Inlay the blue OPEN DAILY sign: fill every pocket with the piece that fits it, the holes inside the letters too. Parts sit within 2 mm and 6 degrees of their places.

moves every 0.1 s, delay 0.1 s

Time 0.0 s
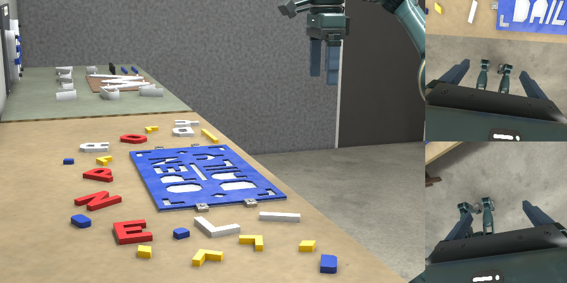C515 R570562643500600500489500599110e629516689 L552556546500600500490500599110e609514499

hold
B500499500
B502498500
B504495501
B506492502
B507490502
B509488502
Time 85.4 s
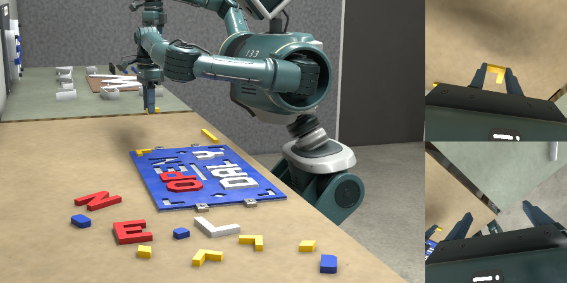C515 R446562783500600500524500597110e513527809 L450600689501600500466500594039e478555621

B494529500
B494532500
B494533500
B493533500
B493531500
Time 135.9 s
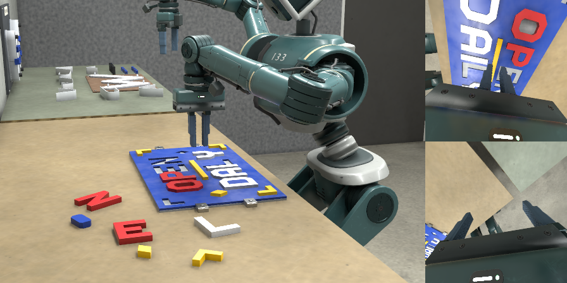C515 R461562752500600500524500597110e528526778 L489599579500600500403500474017e541562529

B511527501
B512531501
B512532500
B512531500
B512529500
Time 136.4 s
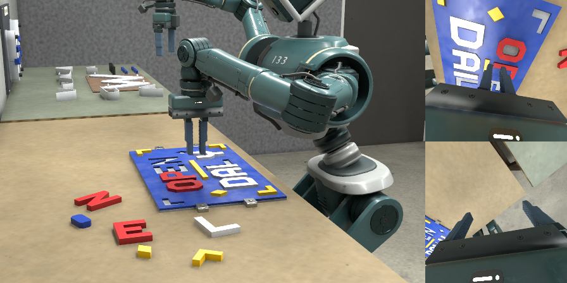C515 R459562734500600500524500597110e527526762 L488599562500600500404500474017e540562513

B510525501
B508520501
B505514500
hold
hold
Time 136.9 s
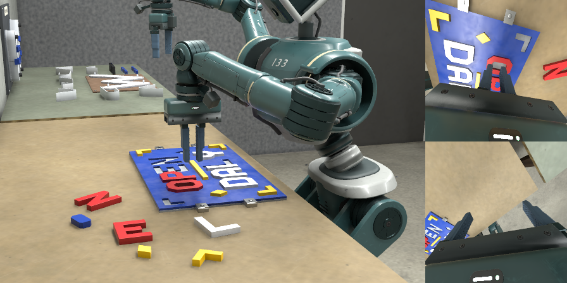C515 R458562722500600501524499597110e525526748 L487599550500600500404500474017e539562499

hold
hold
hold
hold
L498501492500501500517
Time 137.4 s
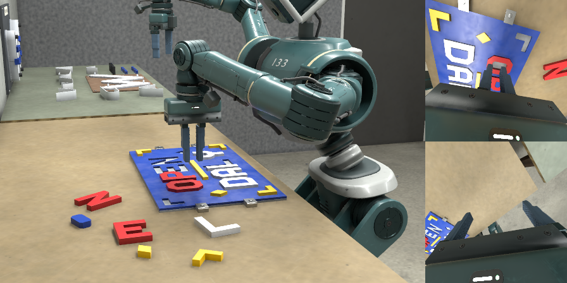C515 R458562723500600500524500597110e525526748 L487599550500600500404500473017e539562499

L496503483
L494505473500502500500
L491506464500503500500
L489507455500504500500
L488507450500505500500
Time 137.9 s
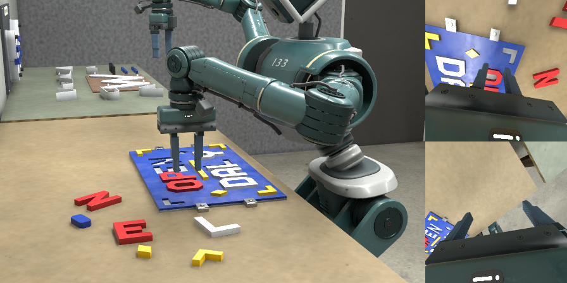C515 R458562722500600500524500597110e525526748 L484601536501600500403501477034e545563497

L487507448500505500500
L487506449499504500500
L487504449499504500500
L487501449500505500500
L487500449500505501500
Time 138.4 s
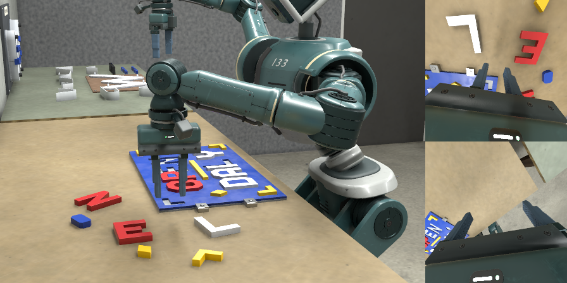C515 R458562722500600500524500597110e525526748 L477604507501600501401501486034e549565496

L486501449499505501500
Re500500500 L487504451499504500500e487495504
L488507456499504500500
L490509465499503501500
L493511475499503501500
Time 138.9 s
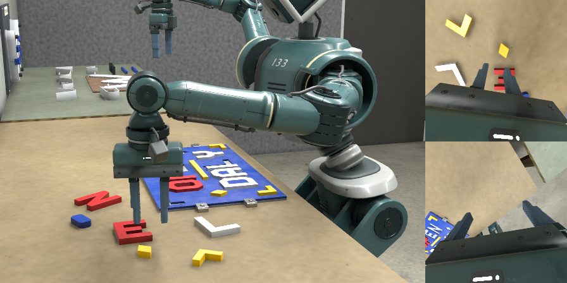C515 R458562722500600500524500597110e525526748 L471607481501600501400501494034e543564498

L495510485
L497508492
L498505497
L499501499500500500500
hold
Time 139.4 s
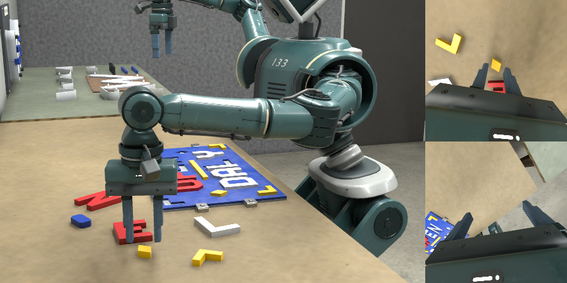C515 R458562722500600500524500597110e525526748 L469611474501600500400501496034e540565499

hold
L500504500500499500500
L500508500
L500510500500499500500
L500508500
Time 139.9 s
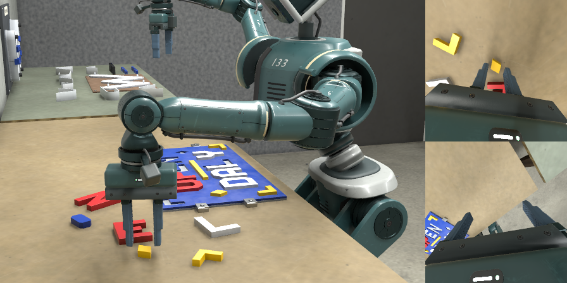C515 R458562722500600500524500597110e525526748 L469613474501600500400501495034e540566499

L500505500
L500503500
hold
hold
L500500500500500500483
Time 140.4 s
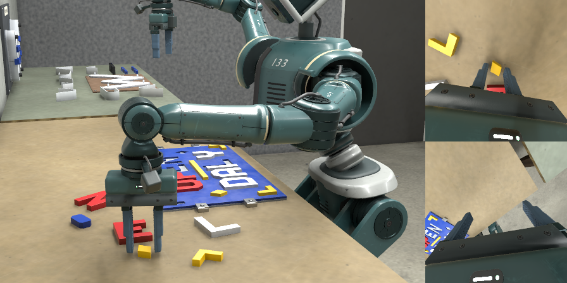C515 R458562722500600500524500597110e525526748 L469615474501600500400501495034e540567499

hold
hold
hold
hold
hold
L500494500500500500494
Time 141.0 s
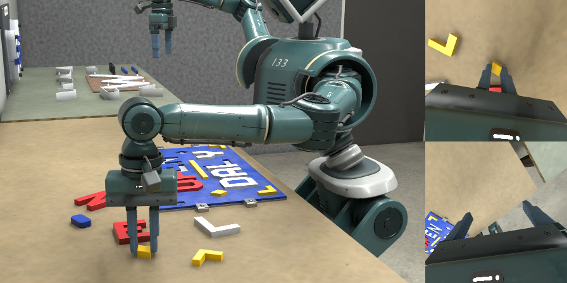C515 R458562722500600500524500597110e525526748 L469615474501600500400501495021e540567499

L500488501
L501481508500498500500
L501477516500496500500
L502478526500494500500
L503484535500493500500
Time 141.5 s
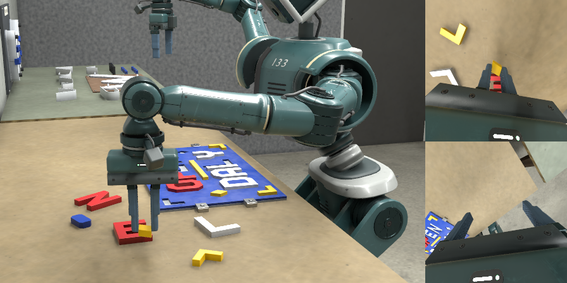C515 R458562722500600500524500597110e525526748 L469606479500600500400500491020e541564499

L503490542500491499500
L503495548501489499500
L503498551501488500500
L503500550501488500500
L503501550501489500500
